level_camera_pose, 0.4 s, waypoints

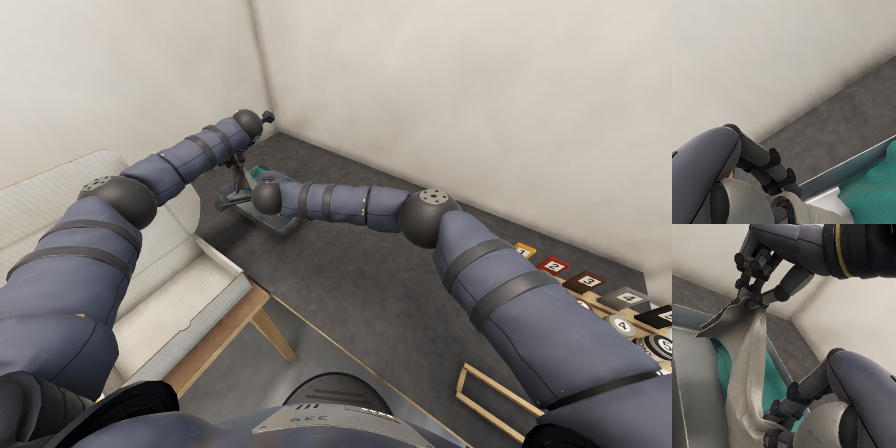R -196 468 498, -9 94 33, -24 -35 91, 0, tips 16 36 125, 24 50 126, 8 50 126, -10 43 56, -22 42 51. L -325 445 615, -12 99 7, 87 14 -47, 0, tips 14 -41 122, 23 -53 124, 6 -55 123, -10 -43 56, -22 -42 51. Base. Head 5 50. Camera 1437, 0 77 64, 100 0 0
R451617374491594533476465591000t500500500i500500500m500500500r500500500l500500500 L419611404488599507587514453000t500500500i500500500m500500500r500500500l500500500 B500500500 E500500

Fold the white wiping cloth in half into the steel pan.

R452621376492594534481465592000t501523491i496487495m497490494l501499501 L418616404489599506588512453000t503488495i499505497m500506497 E501500
